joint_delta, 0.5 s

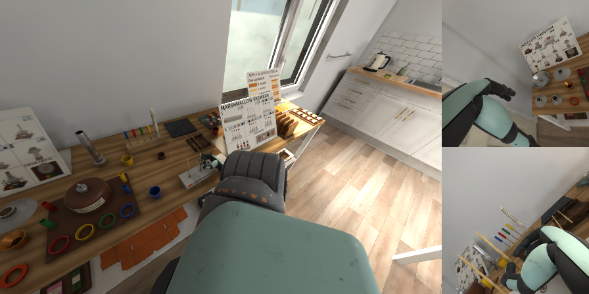R joints -14 -1 62 94 140 -85 21, 243 -480 94, 75 65 13, 66 -75 0, 5, tips 15 26 91, 15 51 91, 5 37 58. L joints 135 74 -82 112 135 -107 102, 414 145 519, 0 0 -100, -100 0 0, 81, tips 13 10 103, 18 -89 104, 3 -90 105. Torso joints 266. Base. Head -73 42. Camera 68 -80 617, 15 -71 -69, -95 -30 10

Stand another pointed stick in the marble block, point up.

R484531510487508504516501t500499500i500501500m500500504
